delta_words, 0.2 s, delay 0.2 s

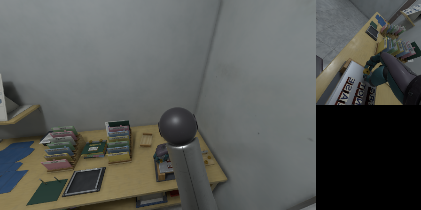R 23 676 384, -3 100 2, -100 -3 -9, 15, tips 15 33 123, 24 62 124, 6 63 124, -10 40 63, -21 39 57. Base. Camera 784, 0 54 84, 100 0 0

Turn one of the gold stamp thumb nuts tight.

R left 2 tipnear 1 cw 19 close 15t503523491i498488496m500489496r500500496l500500496 B500500500
